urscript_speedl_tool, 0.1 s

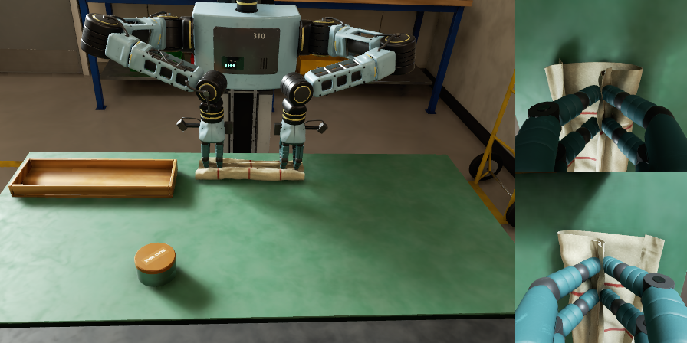R -95 670 1042, 0 100 0, -4 0 100, 0, tips 18 -7 131, 19 7 132, -19 5 132, -19 -9 131. L 114 669 1047, 0 100 0, 4 0 -100, 0, tips 19 7 131, 19 -7 132, -19 -7 132, -19 7 132. Base. Camera 706, 2 56 83, 100 -4 0

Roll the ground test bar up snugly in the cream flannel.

speedl(in_tool([0.000, 0.000, 0.000, 0.00, 0.00, 0.00]), a=5) # right
rq_move(255) # right
set_thumb([0.000, -0.150, 0.110]) # right
set_index([0.000, 0.170, 0.180]) # right
set_middle([0.000, 0.170, 0.180]) # right
set_ring([0.000, -0.170, 0.170]) # right
speedl(in_tool([0.000, 0.000, 0.000, 0.00, 0.00, 0.00]), a=5) # left
rq_move(255) # left
set_thumb([0.000, 0.150, 0.110]) # left
set_index([0.000, -0.170, 0.180]) # left
set_middle([0.000, -0.170, 0.190]) # left
set_ring([0.000, 0.170, 0.190]) # left
set_base([0.000, 0.000, 0.00])
